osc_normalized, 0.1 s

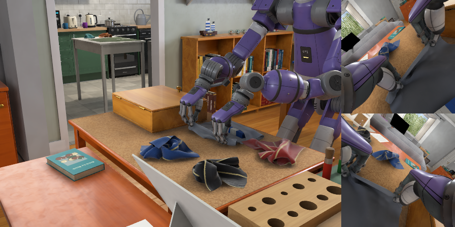R 618 -67 818, 7 0 -100, 99 10 7, 0, tips 15 38 125, 22 51 126, 3 46 125, -12 47 122. L 600 82 796, 0 0 -100, -99 17 0, 0, tips 15 -38 125, 21 -52 126, 5 -49 127, -13 -47 121. Base. Camera 1370 905 1239, -53 -79 -30, -83 56 -1

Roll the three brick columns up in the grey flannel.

[0.000, 0.000, 0.000, 0.000, 0.000, 0.000, 0.99, 0.000, 0.000, 0.000, 0.000, 0.000, 0.000, 0.000, 0.000, 0.000, 0.000, 0.000, 0.000, 0.000, 0.000, 0.000, 0.000, 0.000, 0.000, 1.00, 0.000, 0.000, 0.000, 0.000, 0.000, 0.000, 0.000, 0.000, 0.000, 0.000, 0.000, 0.000, 0.000, 0.000, 0.000]
